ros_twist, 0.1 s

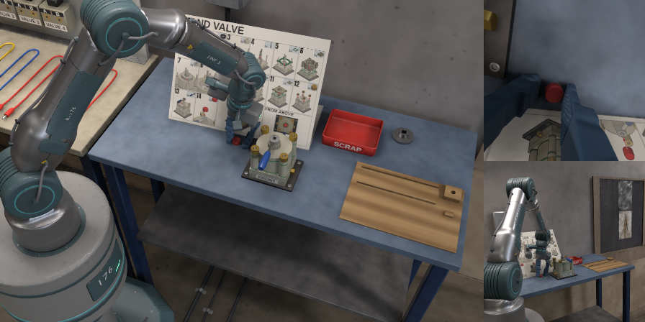R 339 432 15, -18 0 -98, -98 1 18, 33. Base. Camera 730 -508 1055, -24 62 -75, 94 35 -1

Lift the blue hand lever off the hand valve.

twist: {linear: {x: -0.002, y: 0.000, z: 0.038}, angular: {x: 0.00, y: 0.00, z: 0.00}}
gripper: {position: 0.034}
cmd_vel: {linear: {x: 0.000, y: 0.000}, angular: {z: 0.00}}
